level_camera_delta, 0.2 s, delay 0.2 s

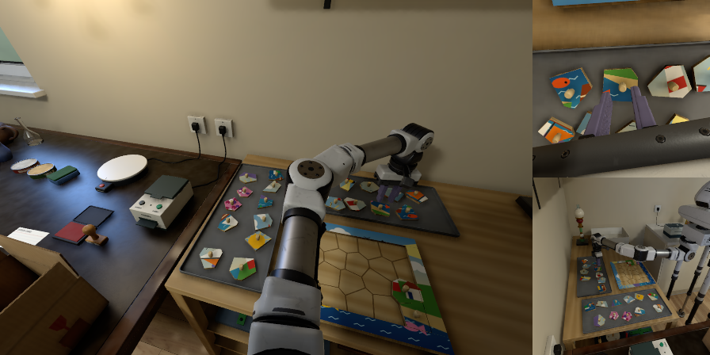R 399 496 512, -1 100 -1, -100 -1 7, 27. Base. Camera 560, 0 62 78, 100 0 0

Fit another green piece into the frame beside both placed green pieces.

R502502504501499500500 B500500500
